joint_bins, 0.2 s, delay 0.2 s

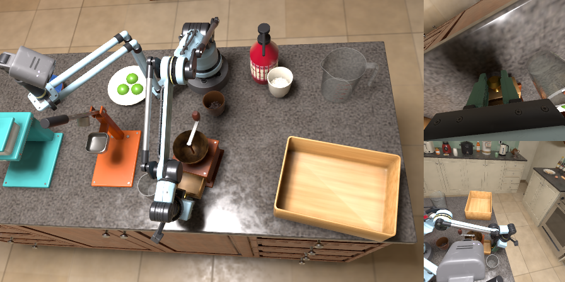R joints 49 60 115 -1 111 -169, 306 -354 32, -25 25 -93, -85 -52 9, 27. Camera 650 -355 1019, -40 17 -90, 65 75 -14

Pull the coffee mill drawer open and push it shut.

126 115 140 129 128 130 0
